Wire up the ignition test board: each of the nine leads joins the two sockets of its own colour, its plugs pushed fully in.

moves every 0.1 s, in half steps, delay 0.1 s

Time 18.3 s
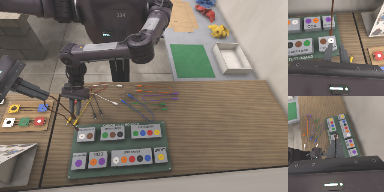C560 R437597304571571494491500400002e360570378 L432666319492570430401500512018e507591358

hold
hold
hold
hold
hold
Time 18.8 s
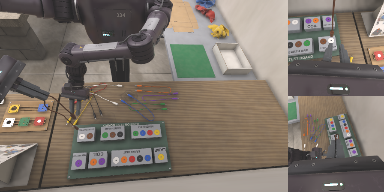C560 R437597304571571494491500400002e360570378 L432666319492570430401500512018e507591358

hold
hold
hold
hold
hold
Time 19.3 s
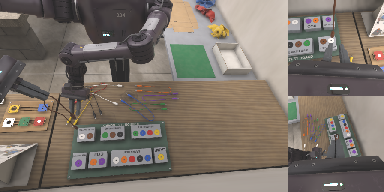C560 R437597304571571494491500400002e360570378 L432666319492570430401500512018e507591358

hold
hold
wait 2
L509512485496500500518
L513524467492500501500
L512524455488500503500
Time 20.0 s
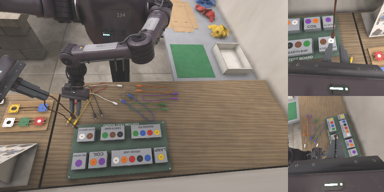C560 R437597305571571494491500400002e360570378 L433668318492570429401501512018e507592358

L505518453486500503500e511532493
L504510459488500501500e512534495
L503504472494500501500e508520497
R502498504 L501498488e504510498
Le500504500
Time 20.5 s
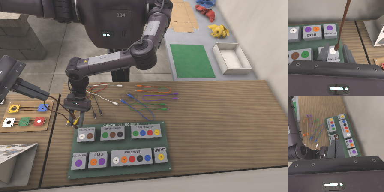C560 R437598304571571494491500400002e360570378 L434672306491563423401500512036e510598357

L502498504
hold
L502498502498500500500
hold
L500502502500500500464
